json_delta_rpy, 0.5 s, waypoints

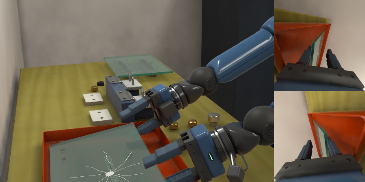R 695 -122 63, 91 14 -39, -39 -3 -92, 50. L 695 143 63, 92 -11 -39, 39 -3 92, 50. Base. Camera 865 849 454, -18 -94 -30, -98 20 -3

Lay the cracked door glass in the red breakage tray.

{"right": {"position": {"x": 4.0, "y": 1.4, "z": -8.3}, "rotation": {"roll": -3.7, "pitch": 15.3, "yaw": 0.1}}, "left": {"position": {"x": 3.4, "y": -1.1, "z": -8.3}, "rotation": {"roll": 2.9, "pitch": 15.4, "yaw": -0.4}}, "base": {"forward": -0.1, "left": -0.1, "turn_left": 0.0}}
